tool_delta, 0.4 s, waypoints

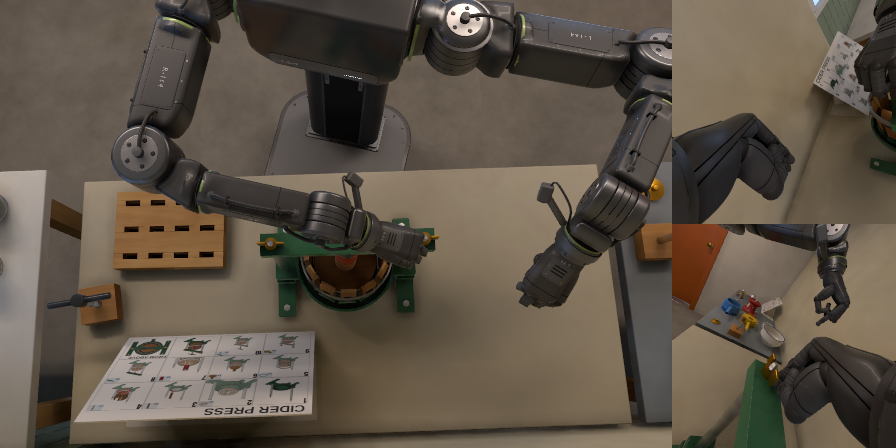R 134 987 173, 33 94 -1, 90 -32 -30, 0, tips 18 37 68, 17 39 105, 5 37 62, -8 34 56, -19 32 50. L 293 906 93, -5 99 -8, 55 10 83, 0, tips 18 -37 67, 15 -40 105, 5 -37 62, -8 -34 55, -19 -32 50. Base. Camera 2048, 0 98 21, 100 0 0

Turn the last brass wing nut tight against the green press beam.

R500516464500500499500t500500500i500491496m500500500r500500500l501501501 L501501499500500500500t500500500i500500500m500500500r500500500l500500500 B500500500
